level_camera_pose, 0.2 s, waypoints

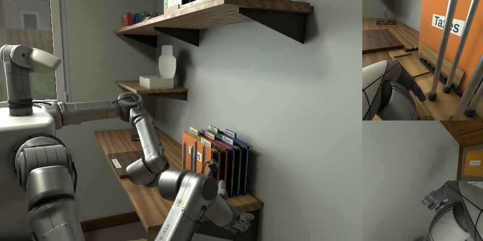R 163 406 788, 45 17 87, 55 71 -43, 104, tips 9 -10 133, 25 112 135, 7 113 135, -11 113 131. L -11 549 1106, 63 77 10, 15 0 -99, 16, tips 15 -28 134, 17 -73 135, 7 -47 80, -11 -44 72. Base. Camera 619, 0 22 98, 100 -2 0
R541601447545517587555571457104t500500500i500500500m500500500r500500500 L497637526563577510515500401016t500500500i500500500m500500500r500500500 B500500500

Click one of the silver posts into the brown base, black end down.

R541601447545517588556571457104 L499637522563577509514500401016t500501500i500500501m500500499
